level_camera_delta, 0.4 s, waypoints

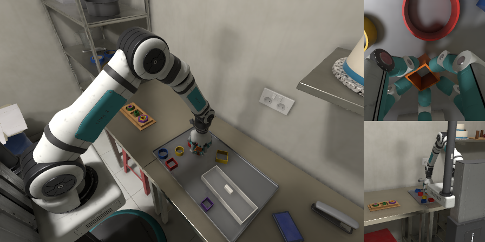R 110 745 567, 0 100 0, 87 0 -49, 33, tips 0 -25 146, 22 -7 145, 14 20 146, -14 20 146, -23 -7 146. Base. Camera 1595, 2 69 72, 100 -3 0

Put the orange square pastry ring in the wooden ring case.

R464433528500504500485t500504498i498500499m499497499r501497499l504501498 B500500500
